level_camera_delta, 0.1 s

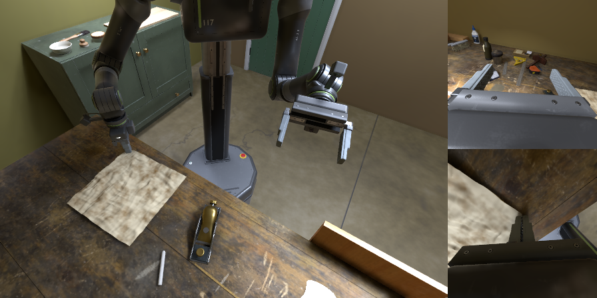R -333 605 543, 0 100 -3, -29 2 96, 2. L 180 328 303, -35 18 -92, -93 0 36, 110. Camera 618, 2 74 67, 100 -2 0

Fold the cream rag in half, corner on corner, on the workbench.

R502493492501500500501 L500500500500500500500
